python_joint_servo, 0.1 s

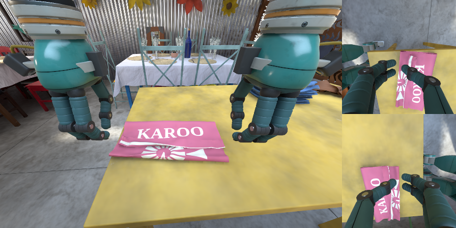R joints 88 58 -82 123 -94 77 84, 357 -132 913, 0 1 -100, -100 1 0, 11, tips 0 -14 145, 12 14 146, -12 14 146. L joints 79 56 -73 120 84 -85 -101, 366 137 908, -1 1 -100, 100 -2 -1, 11, tips 0 14 145, 12 -14 146, -12 -14 147. Torso joints 485. Base. Head 0 35. Camera 196 0 1059, 82 0 -57, 0 -100 0
right.servo_j([1.527, 1.016, -1.437, 2.146, -1.632, 1.349, 1.464])
right.gripper.move(0.011)
right.move_thumb(0.000, -0.014, 0.145)
right.move_index(0.012, 0.014, 0.146)
right.move_middle(-0.012, 0.014, 0.146)
left.servo_j([1.387, 0.981, -1.279, 2.094, 1.469, -1.482, -1.758])
left.gripper.move(0.011)
left.move_thumb(0.000, 0.014, 0.145)
left.move_index(0.012, -0.014, 0.146)
left.move_middle(-0.012, -0.014, 0.147)
torso.move(0.485)
base.move(0.000, 0.000, 0.000)
head.move(0.000, 0.611)

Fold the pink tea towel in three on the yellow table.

right.servo_j([1.530, 0.953, -1.437, 2.056, -1.631, 1.352, 1.446])
right.gripper.move(0.000)
right.move_thumb(0.000, -0.010, 0.143)
right.move_index(0.012, 0.010, 0.146)
right.move_middle(-0.012, 0.010, 0.145)
left.servo_j([1.396, 0.924, -1.286, 2.008, 1.462, -1.482, -1.797])
left.move_thumb(0.000, 0.015, 0.146)
left.move_index(0.012, -0.013, 0.146)
